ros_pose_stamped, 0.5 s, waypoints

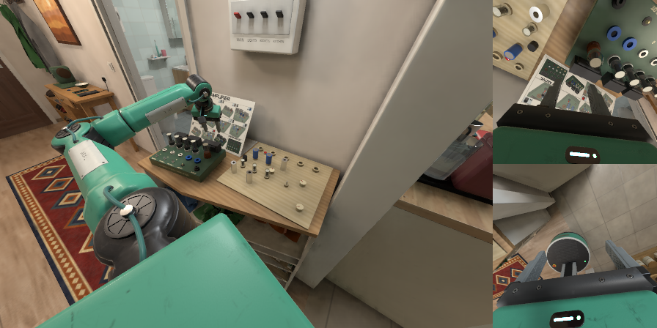R 551 -186 250, 0 0 -100, 0 -100 0, 110. L 402 701 203, 24 23 -94, -70 71 0, 50. Base. Head 52 40. Camera 106 69 566, 47 60 -64, 79 -62 0
right_pose: {position: {x: 0.5512, y: -0.1860, z: 0.2499}, orientation: {x: 1.000, y: 0.000, z: -0.001, w: 0.001}}
right_gripper: {position: 0.1100}
left_pose: {position: {x: 0.4021, y: 0.7007, z: 0.2028}, orientation: {x: -0.375, y: 0.912, z: 0.062, w: 0.157}}
left_gripper: {position: 0.0503}
base: {forward: 0.0000, left: 0.0000, turn_left: 0.000}
head: {pan: 0.906, tilt: 0.697}

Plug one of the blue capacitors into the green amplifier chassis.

right_pose: {position: {x: 0.5509, y: -0.1860, z: 0.2500}, orientation: {x: 1.000, y: 0.000, z: -0.001, w: 0.001}}
left_pose: {position: {x: 0.4479, y: 0.6715, z: 0.2081}, orientation: {x: -0.050, y: 0.991, z: 0.008, w: 0.125}}
base: {forward: 0.0001, left: 0.0000, turn_left: 0.000}
